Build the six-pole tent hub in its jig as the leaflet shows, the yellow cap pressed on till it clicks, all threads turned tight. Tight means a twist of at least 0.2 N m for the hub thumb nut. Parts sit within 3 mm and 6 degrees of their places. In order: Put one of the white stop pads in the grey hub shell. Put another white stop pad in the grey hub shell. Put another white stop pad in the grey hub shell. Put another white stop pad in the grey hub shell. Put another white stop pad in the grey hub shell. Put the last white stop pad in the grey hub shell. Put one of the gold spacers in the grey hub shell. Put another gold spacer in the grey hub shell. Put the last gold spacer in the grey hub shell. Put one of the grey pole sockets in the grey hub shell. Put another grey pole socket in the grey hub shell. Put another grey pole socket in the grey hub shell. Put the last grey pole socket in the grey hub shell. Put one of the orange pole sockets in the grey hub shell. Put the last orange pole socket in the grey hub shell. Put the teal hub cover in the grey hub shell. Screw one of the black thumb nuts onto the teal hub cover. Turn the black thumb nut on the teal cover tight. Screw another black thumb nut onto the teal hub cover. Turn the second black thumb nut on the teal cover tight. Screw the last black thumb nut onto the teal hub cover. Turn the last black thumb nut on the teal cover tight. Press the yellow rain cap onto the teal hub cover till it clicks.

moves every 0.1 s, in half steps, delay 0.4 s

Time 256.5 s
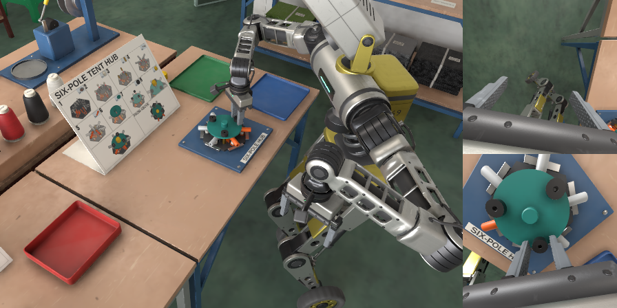C546 R515733521500600500437500578035e530681592 L550692380500600500427500568110e610666355

R500500500500382500500
R500500500500382500500
R500500500500382500500
R500500500500382500500e496486500
R500500500500382500500
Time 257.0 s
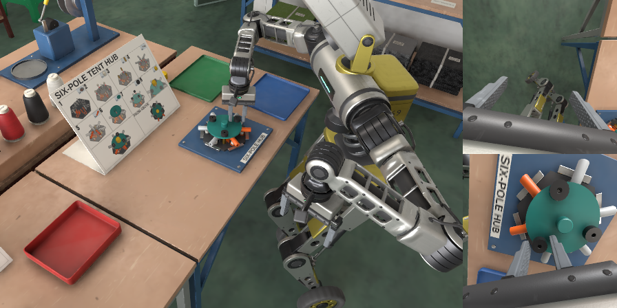C546 R515733521500600499403500478035e530679592 L550692380500600500427500568110e610666355

R500500500500382500500
R500500500500382500500
R500500500500382500500
R500500500500382500500
R500500500500382500500
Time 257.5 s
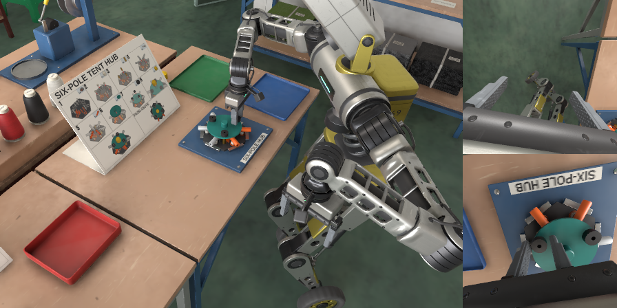C546 R515733521501600500477500403035e529676592 L550692380500600500427500568110e610666355

R500500500500382500500
R500500500500390500500e497490501
R500500500500432500500
R499500502500476500500
hold
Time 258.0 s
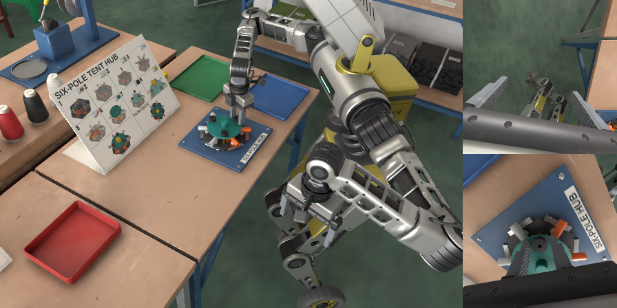C546 R515733521501600500577500437035e529675592 L550692380500600500427500568110e610666355

hold
R500500500500550500465
R500500500500600500500
R500500500500618500500
R500500500500618500500
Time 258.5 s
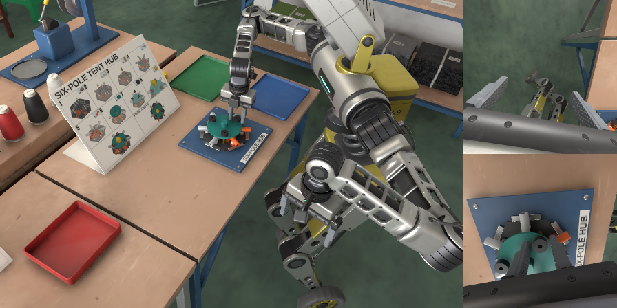C546 R515733521500600500593500463035e529674592 L550692380500600500427500568110e610666355

R500500500500618500500
R500500500500618500500e500498500
R500500500500618500500
R500500500500618500500
R500500500500618500500
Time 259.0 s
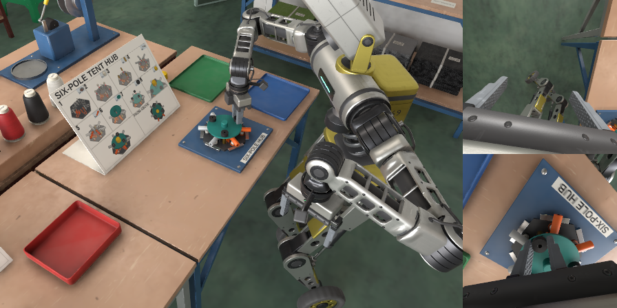C546 R515733521500600500516500401025e530677592 L550692380500600500427500568110e610666355

R501500498500618500500
R501500498500618500500
R500500500500618500500
R500500500500618500500
R500500500500618500500
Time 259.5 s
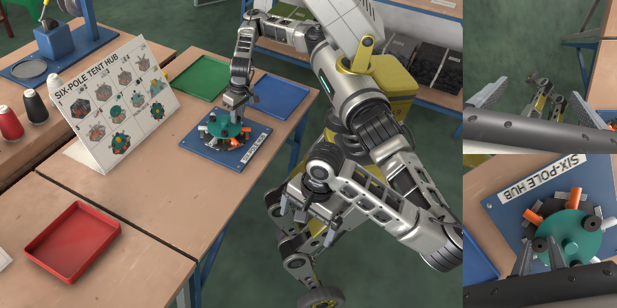C546 R515733521500600500412500452025e530678592 L550692380500600500427500568110e610666355

R498500499500618500500e500502500
R498500499500618500500
R498500499500618500500
R498500499500618500500
R498500499500618500500
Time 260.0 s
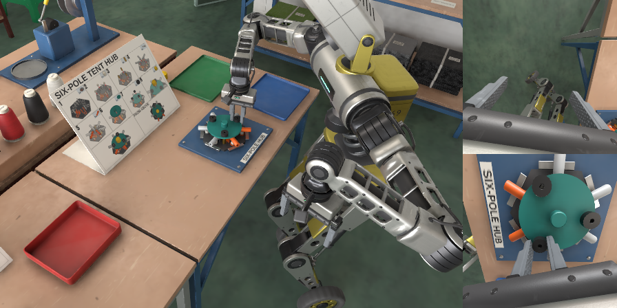C546 R515733521500600500412500548025e531680592 L550691380500600500427500568110e610666355

R498500499500618500500
R498500499500618500500e500504500
R498500499500618500500
R500500500500618500500
R499500502500618500500
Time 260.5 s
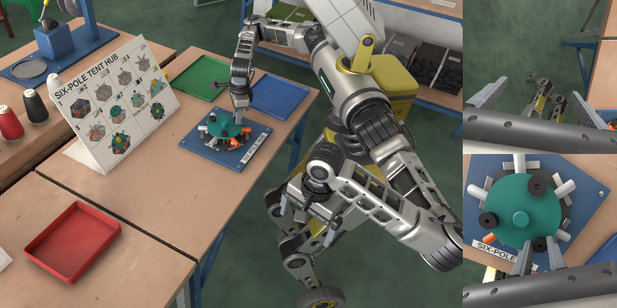C546 R515733521500600500504500600025e531683591 L550692380500600500427500568110e610666355

R499500502500618500500
R500500500500602500510
R500500500500520500509
R500500500500432500500
R500500500500390500500e496484505
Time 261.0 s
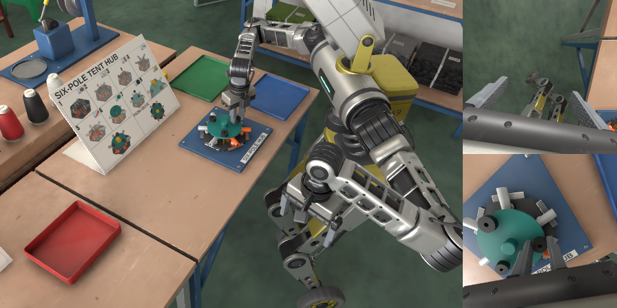C546 R515733521500600500591500541025e532685591 L550692380500600500427500568110e610666355

R500500500500382500500
R500500500500382500500
R500500500500382500500
R500500500500382500500
R500500500500382500500
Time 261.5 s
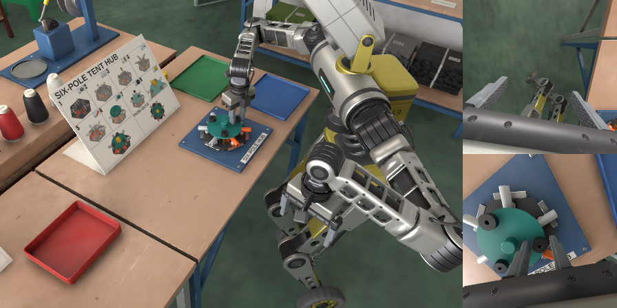C546 R515733521500600501561500579034e531684591 L550692380500600500427500568110e610666355

R500500500500382500500
R500500500498382499500
R501500498498382499500e499486504
R500500500500382500500
R500500500500382500500
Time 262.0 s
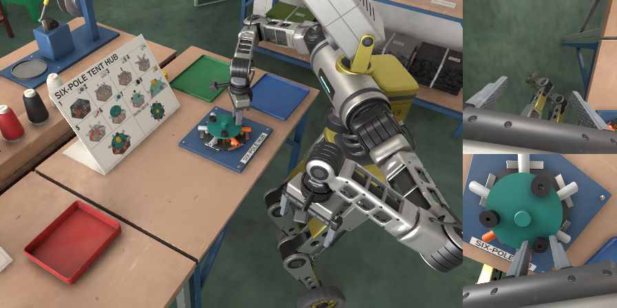C546 R515733521500600500456499590034e531682592 L549692380500600500427500568110e610666355

R500500500500382500500
R500500500500382500500
R500500500500382500500
R500500500500382500500
R500500500500382500500e496486500
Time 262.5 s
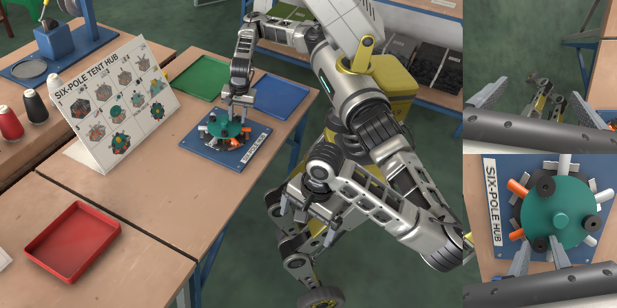C546 R515733521500600500400500500034e530679592 L550692380500600500427500568110e610666355

R500500500500382500500
R500498500500382500500
R500500500500382500500
R500500500500382500500
R500500500500384500500
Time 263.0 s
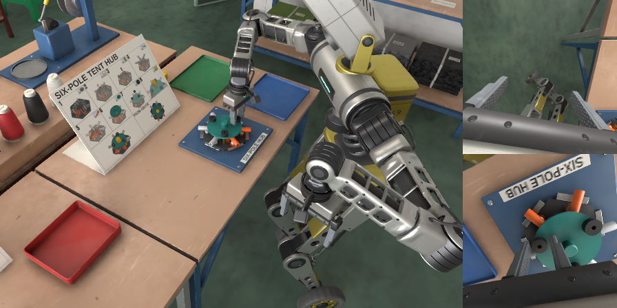C546 R515733521500600500456500410034e529677592 L550692380500600500427500568110e610666355

R500500500500384500500
R500500500500382500500
R499500502500390500500e497490497
R499500502500432500500
R500500500500476500500
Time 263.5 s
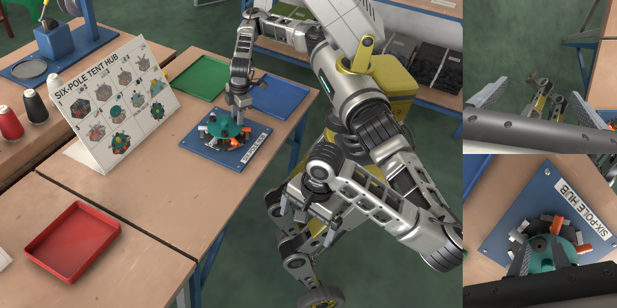C546 R515733521500600500561500421034e529676592 L550692380500600500427500568110e610666355

hold
hold
R500500500500550500466
R500500500500598500500
R500500500500616500500
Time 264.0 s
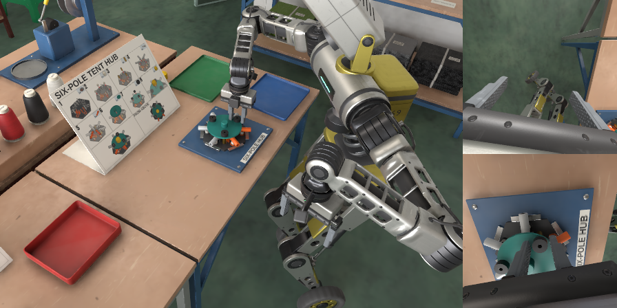C546 R515733521500600500593500463034e529674592 L549692380500600500427500568110e610666355

R500500500500618500500
R500500500501618498500e500502500
R500500500501618498500
R500500500500618500500
R500500500500618500500
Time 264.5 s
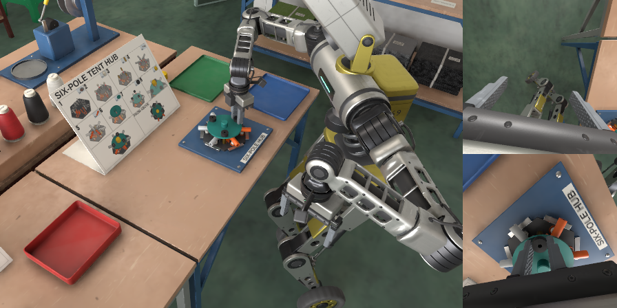C546 R515733521500600500537500407024e529676592 L549692380500600500427500568110e610666355

R500500500500618500500
R500500500500618500500
R500500500500618500500e501504498
R500500500500618500500
R500500500500618500500
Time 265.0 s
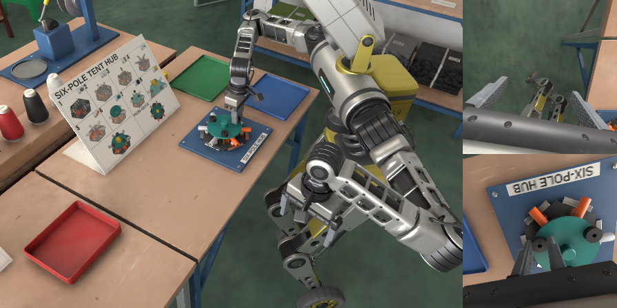C546 R515733521500600499433500426024e530678592 L550692380500600500427500568110e610666355

R498500499500618500500
R498500499500618500500
R498500499500618500500e499504497
R498500499500618500500
R498500499500618500500
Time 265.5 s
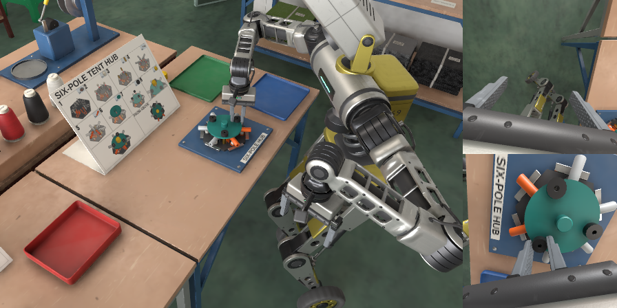C546 R515733521500600500404500527024e531680592 L550692380500600500427500568110e610666355

R498500499500618500500
R498500499500618500500
R498500499500618500500
R498500499500618500500e499504497
R498500499500618500500
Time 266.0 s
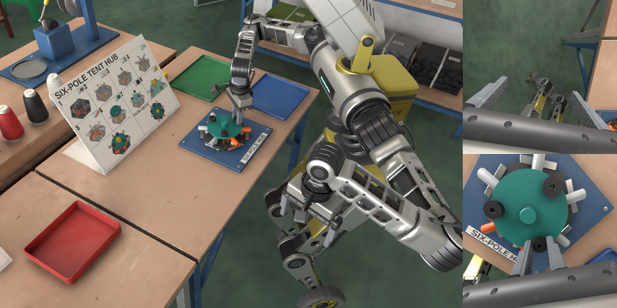C546 R515733521499600500482500598024e531682592 L550692380500600500427500568110e610666355

R498500499500618500500
R500500500500618500500
R500500500500602500510
R500500500500520500500
R500500500500430500500
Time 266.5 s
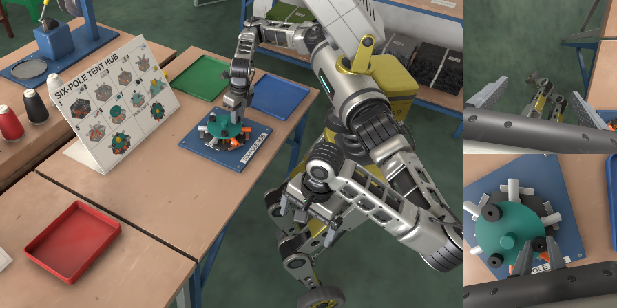C546 R515734521500600501580500560024e531685591 L550692380500600500427500568110e610666355

R500500500500388500500
R500500500500382500500e497484503
R500500500500382500500
R500500500500382500500
R500500500500382500500
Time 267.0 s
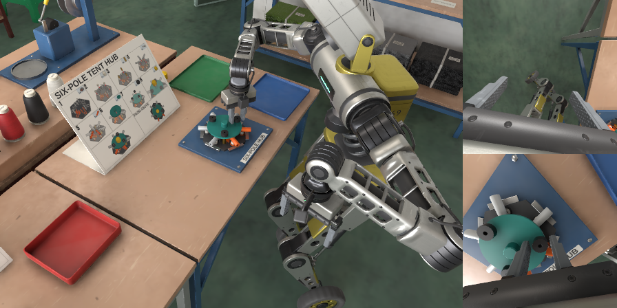C546 R515734521500600501576500565034e531685591 L549692380500600500427500568110e610666355

R500500500500382500500
R500500500500382500500
R500500500500382500500
R500500500500382500500e498484506
R500500500500382500500
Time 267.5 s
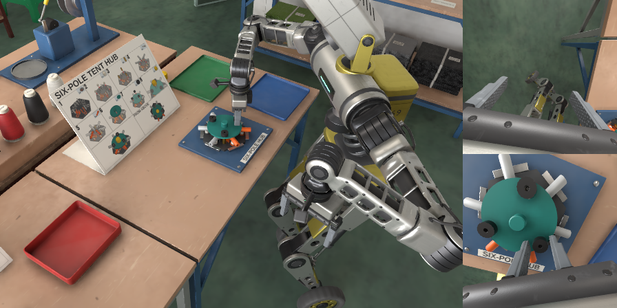C546 R515734521499600500476500597034e531682591 L550692380500600500427500568110e610666355

R500500500500382500500
R500500500500382500500
R500500500500382500500
R500500500501384498500
R500500500500384500500
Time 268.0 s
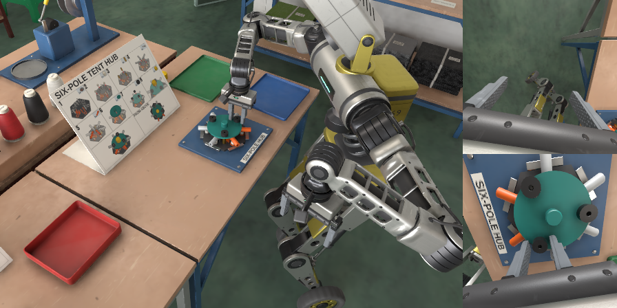C546 R515734521499600500402499521034e530679592 L550692380500600500427500568110e610666355

R500500500500382500500
R500500500500382500500
R500500500500382500500e496486500
R500500500500382500500
R500500500500382500500
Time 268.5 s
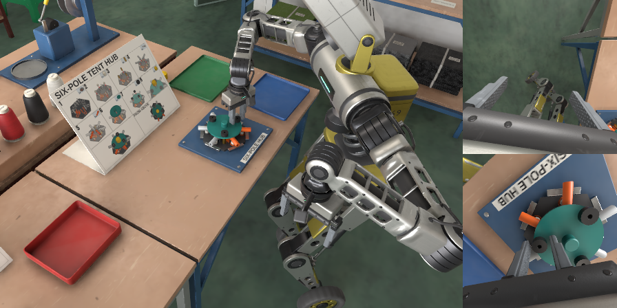C546 R515734521500600500447500415034e530678592 L550692380500600500427500568110e610666355

R500500500500382500500
R499500502500382500500
R500500500500382500500
R500500500502390501500
R500500500502432501500
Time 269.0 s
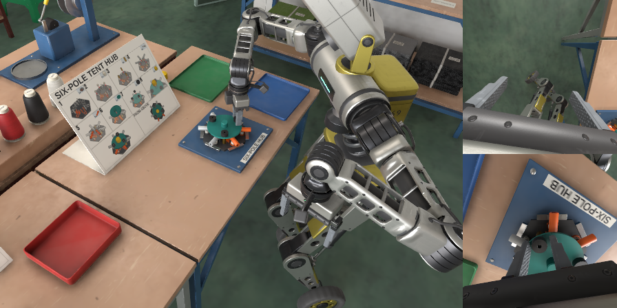C546 R515734521500600500543500410034e529676592 L549692380500600500427500568110e610666355

R500500500500476500500
hold
hold
R500500500500548500466
R500500500500596500500e500498500
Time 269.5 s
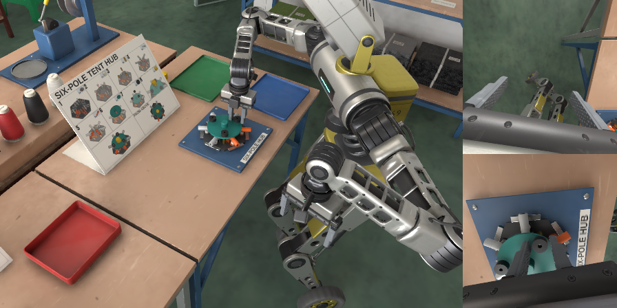C546 R515734521500600500593500464034e529675592 L549692380500600500427500568110e610666355

R500500500500612500500
R500500500500614500500
R500500500500614500500
R500500500500614500500
R500500500500614500500
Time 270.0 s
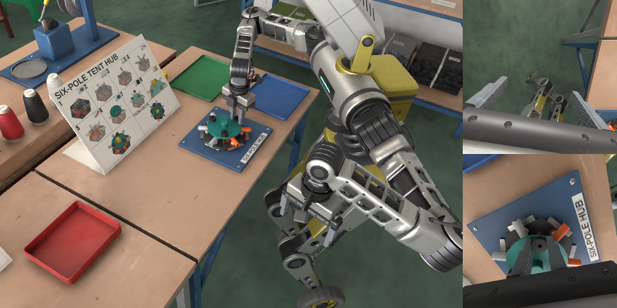C546 R515734521500600500550500414025e529675592 L549692380500600500427500568110e610666355

R500500500500614500500
R500500500500614500500
R501500498500614500500e500502500
R501500498500614500500
R500500500500614500500
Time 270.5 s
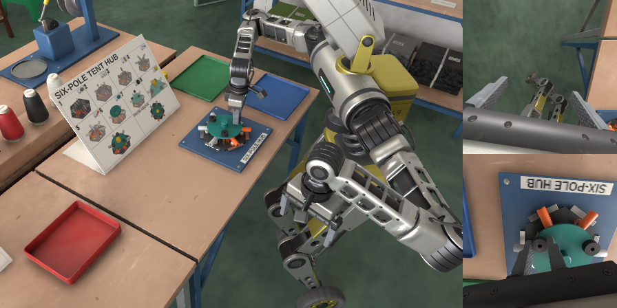C546 R515734521500600500448500415025e530678592 L550692380500600500427500568110e610666355

R500500500500614500500
R498500499500614500500
R498500499500614500500
R498500499500614500500e500502500
R498500499500614500500
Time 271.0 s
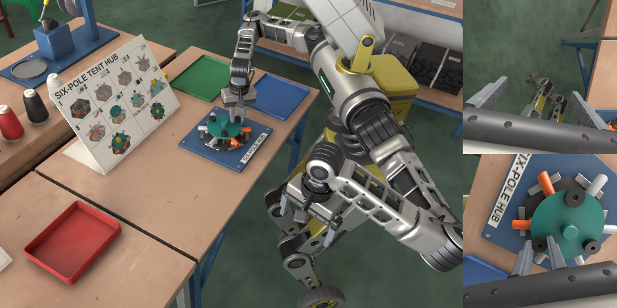C546 R515734521500600500400500495025e530679592 L550692380500600500427500568110e610666355

R498500499500614500500
R498500499500614500500
R498500499500614500500
R498500499500614500500
R498500499500614500500
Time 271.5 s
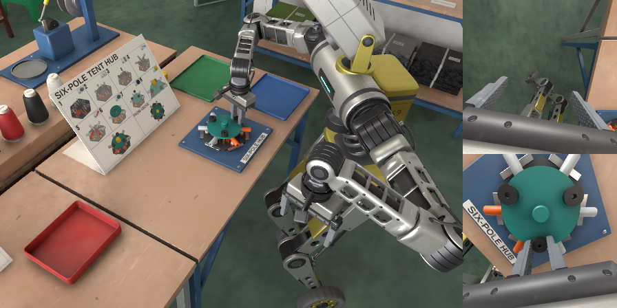C546 R515734521500600500448500585025e531681592 L550692380500600500427500568110e610666355

R498500499500614500500
R497500501500608500500e501502498
R499500502500568500500
R500500500500524500500
hold
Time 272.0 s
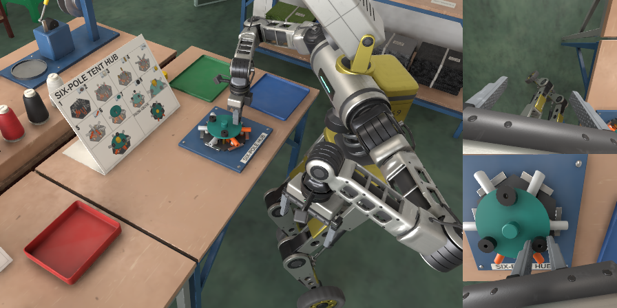C546 R515734521500600500550500587025e531684591 L550692380500600500427500568110e610666355

R501500498500502500500
hold
R501500498500506500500
R501500498500532500500
R501500498500556500500
R501500498500542500500
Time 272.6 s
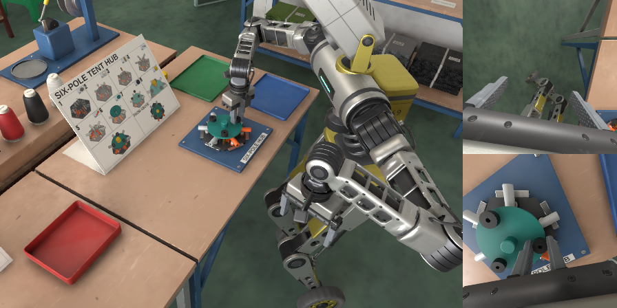C546 R515734522500600500573500568024e532684591 L549692380500600500427500568110e610666355

R500500500500518500500
hold
hold
R500500500500502500512
hold
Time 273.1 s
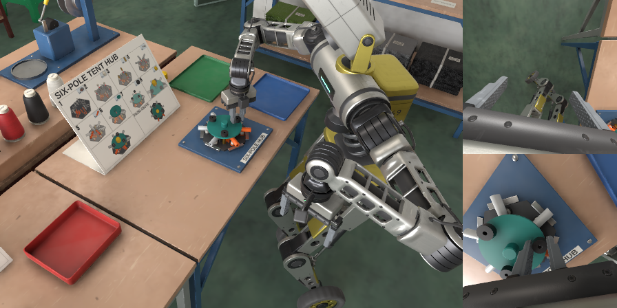C546 R515734521500600501589500546024e532685591 L550692380500600500427500568110e610666355

hold
hold
R500496500
R500482500
R496466505500500500518
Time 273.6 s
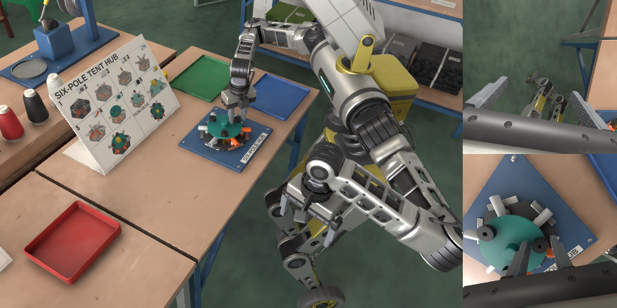C546 R515734521500600501589500545036e532685591 L550692380500600500427500568110e610666355

R477456525504498501500
R457458548507494503500
R440474564509492504500
R431490576509492506500
R429498582509492506500
R429500582510492506500
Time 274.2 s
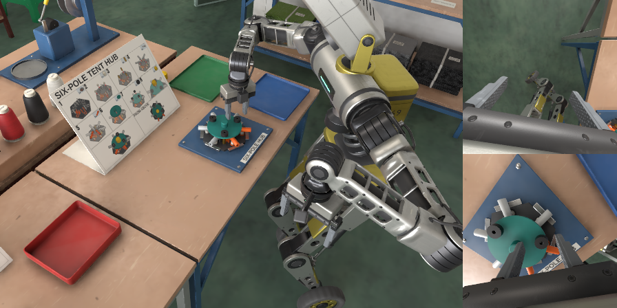C546 R511726525499600502589500546054e532680593 L550692380500600500427500568110e610666355

R428500579510492506500
R428500579510490508500
R428500579510490508500
R428500579510492508500
R428498579510492508500
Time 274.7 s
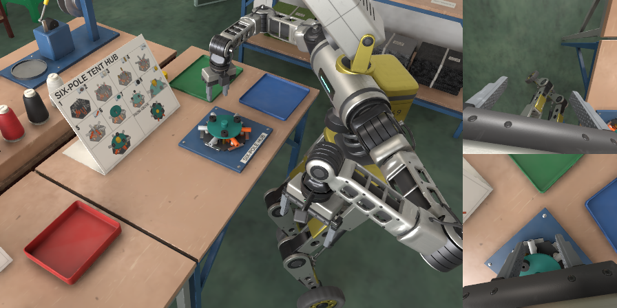C546 R493724546494599511585500553054e538676599 L550692380500600500427500568110e610666355

R428498579512492509500
R428498579512492509500
R428500579510490508500
R426500578510490508500e481496488
R427498576510492508500e478496485
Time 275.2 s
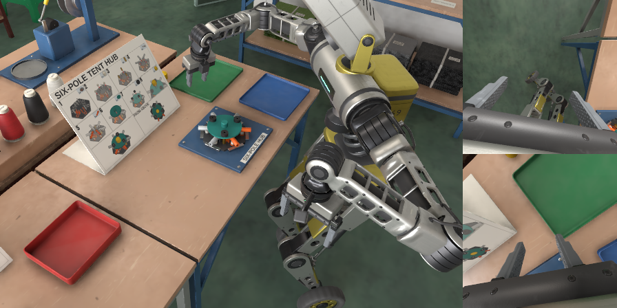C546 R473724568487597518580500560054e539674599 L550692380500600500427500568110e610666355

R427498576509492510500e477502482
R427502576509490510500e470502477
R431510571510490508500
R441524561508492507500
R462544536504496506500
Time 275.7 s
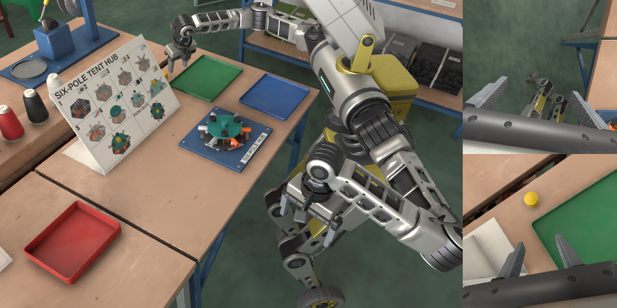C546 R451723592478594526575500566054e533674596 L550692380500600500427500568110e610666355

R484558513
R494552500
R499534497
R499516497
hold
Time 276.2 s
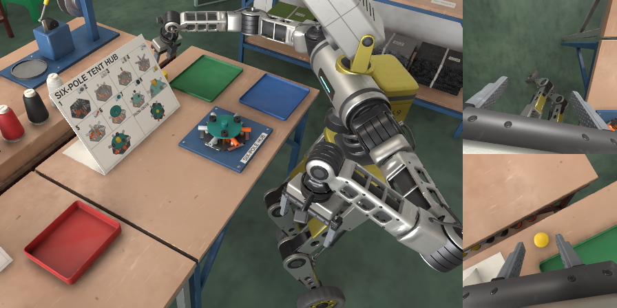C546 R439732605472592529571500570054e526677589 L549692380500600500427500568110e610666355

hold
hold
R500516500
R500530500
R500536500
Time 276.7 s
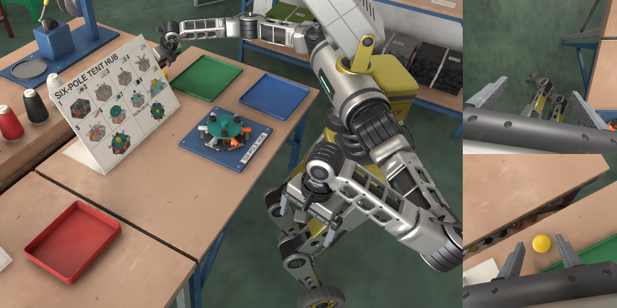C546 R439737605471591529571500570054e526679588 L549692380500600500427500568110e610666355

R500532500
R501522498
R501512498
R500504500
hold
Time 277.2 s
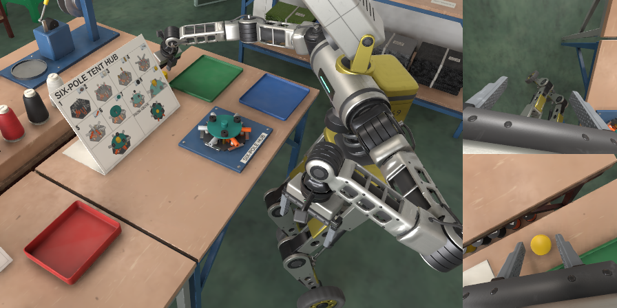C546 R439744605471591529571500570054e525682586 L550692380500600500427500568110e610666355

hold
R500500500500500500460
R500500500500500500460
R500500500500500500460
R500500500500500500490
R500496500500500500490
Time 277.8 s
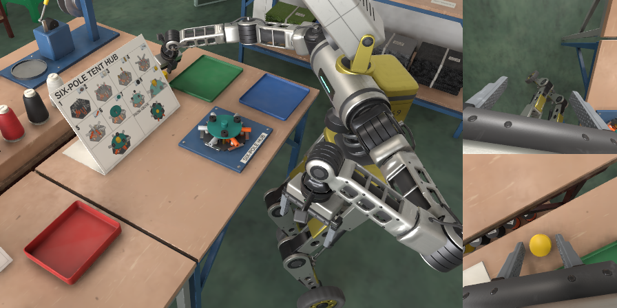C546 R439745605471591529571500570054e525682586 L550692380500600500427500568110e610666355

R500480500500500500490
R499460502
R500434500
R501414496
R510410485500498500500
